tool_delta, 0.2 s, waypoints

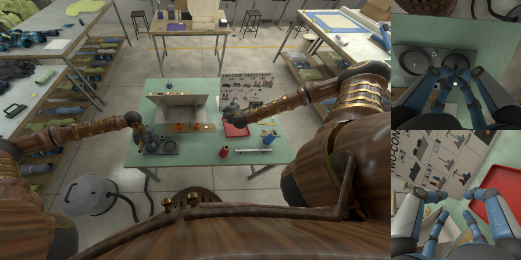R 247 732 616, 4 62 79, -29 76 -58, 60, tips 0 -40 178, 40 0 179, 0 39 179, -40 0 179. L -303 797 376, 0 100 1, -64 1 -77, 7, tips 0 13 179, 14 -1 178, -2 -15 179, -13 0 178. Base. Head -11 58. Camera 870, 0 85 52, 100 0 0

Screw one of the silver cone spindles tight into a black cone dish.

R500500500500500500501t500500500i499500500m500500500r500500500 L502500500500500551493t500486492i480503489m504521488r520499487 B500500500 E500500
